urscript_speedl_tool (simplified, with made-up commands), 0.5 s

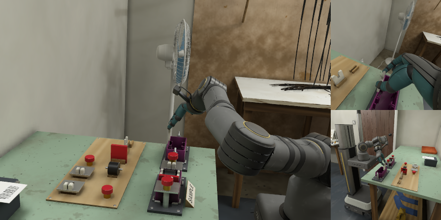R 40 369 1042, -56 83 7, 11 0 99, 14, tips 13 21 104, 14 58 105, 5 38 53. Base. Camera 485, 2 30 96, 100 -6 0

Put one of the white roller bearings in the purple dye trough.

speedl(in_tool([-0.005, -0.003, 0.002, -0.01, 0.00, 0.02]), a=5)
rq_move(254)
set_thumb([0.000, 0.000, 0.000])
set_index([0.000, 0.000, 0.000])
set_middle([0.000, 0.000, 0.000])
set_base([0.000, 0.000, 0.000])
